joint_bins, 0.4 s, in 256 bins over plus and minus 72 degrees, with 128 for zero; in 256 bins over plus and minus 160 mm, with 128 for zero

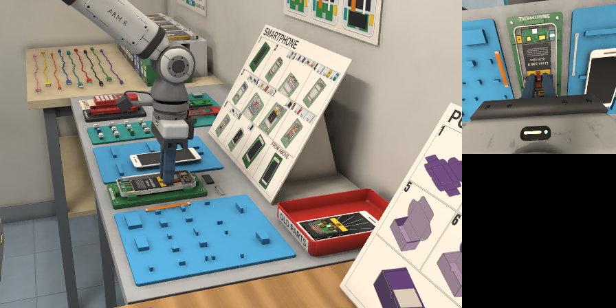R joints -4 18 114 0 53 3, 499 31 34, -9 0 -100, -2 100 0, 15. Torso joints 340. Base. Camera 309 -1012 492, 27 89 -37, 96 -30 0

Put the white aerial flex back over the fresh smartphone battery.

126 125 126 127 133 119 125 128 128 128 128
